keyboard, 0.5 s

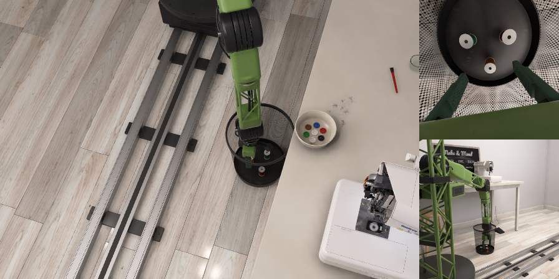R 8 1991 921, 0 100 1, -16 1 -99, 96. Base. Camera 2062, -7 89 45, 100 8 0

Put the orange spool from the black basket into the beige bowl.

> f44
